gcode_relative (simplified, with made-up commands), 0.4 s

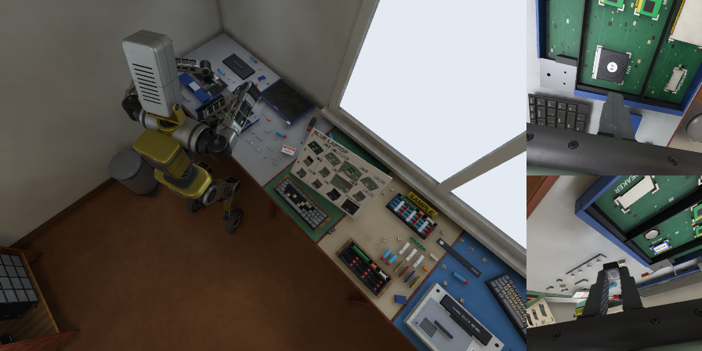R 309 -81 85, 44 -45 -78, 72 69 0, 16. L 480 169 79, 0 0 -100, -94 34 0, 0. Base. Camera -311 -647 1268, 35 22 -91, 48 -88 -2

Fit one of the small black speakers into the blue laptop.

T1 G91 G1 X3.7 Y16.5 Z-0.1 A-0.2 B-0.1 C28.9 S0.0
